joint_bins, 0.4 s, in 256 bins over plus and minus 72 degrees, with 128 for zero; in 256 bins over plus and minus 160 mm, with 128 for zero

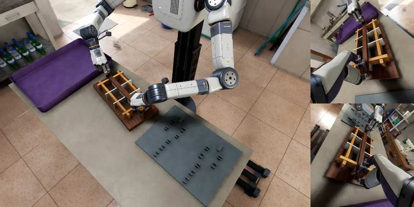R joints 26 50 -38 107 74 -64 -35, 475 -192 110, 0 0 -100, 37 93 0, 22, tips 13 27 124, 24 64 125, 6 65 125, -9 40 59, -21 40 53. L joints 37 37 -41 90 77 -73 -49, 535 159 108, 0 0 -100, -19 98 0, 21, tips 18 -29 124, 24 -65 125, 6 -65 125, -10 -41 57, -22 -41 51. Torso joints 844. Base. Camera 907 587 905, -44 -40 -80, -66 75 -1

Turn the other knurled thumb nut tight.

128 128 128 128 128 128 128 80 128 125 128 128 130 128 128 131 128 128 128 130 128 128 129 131 126 127 123 132 122 118 80 129 137 129 128 121 129 128 122 129 128 129 128 128 128 129 128 128 128 128
